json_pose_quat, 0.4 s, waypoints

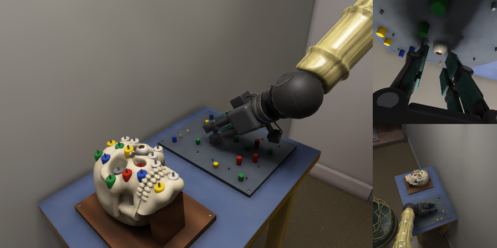R 663 -122 40, 75 16 -65, -21 98 -1, 31. Camera 240 244 414, 71 -46 -54, -57 -82 -5
{"arm": {"position": [0.663, -0.122, 0.040], "rotation": [0.419, -0.096, 0.902, 0.041], "gripper": 0.031}}

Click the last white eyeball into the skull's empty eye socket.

{"arm": {"position": [0.662, -0.122, 0.039], "gripper": 0.017}}
